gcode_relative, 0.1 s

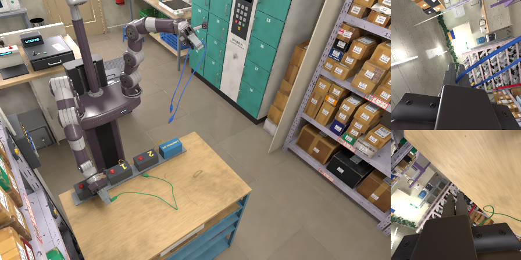R 538 -262 122, 83 6 -55, -48 56 -67, 7. L 580 253 854, 94 -33 7, 23 45 -86, 7. Base. Camera 1327 -432 1358, -52 49 -70, 64 76 5

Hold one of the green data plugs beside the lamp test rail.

T1 G91 G1 X0.6 Y-0.8 Z-1.6 A0.5 B0.6 C0.0 S0.0
T2 G91 G1 X-0.4 Y1.5 Z1.7 A0.0 B0.0 C0.0 S0.1
